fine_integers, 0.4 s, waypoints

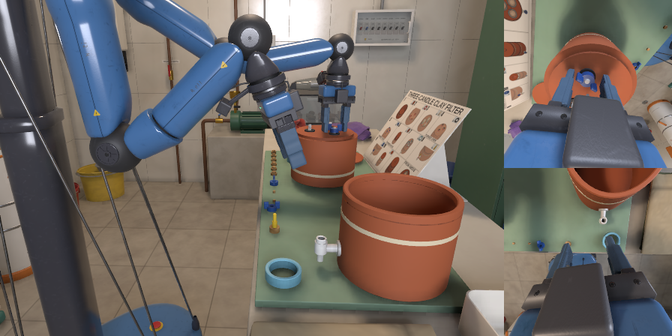R 426 -301 1027, 34 -7 -94, -9 -100 4, 62. L 671 33 995, 0 0 -100, -100 7 0, 48. Base. Camera 216 -897 1223, 20 92 -33, 98 -22 -1
42566,-30140,102745,30378,-1273,5427,6166,67096,3349,99453,21398,-22955,7,4810,0,0,0

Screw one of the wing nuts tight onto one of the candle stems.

42559,-30135,102747,30378,-1273,5428,6166,67107,3425,99407,29181,-11572,30,4809,-9,-4,0
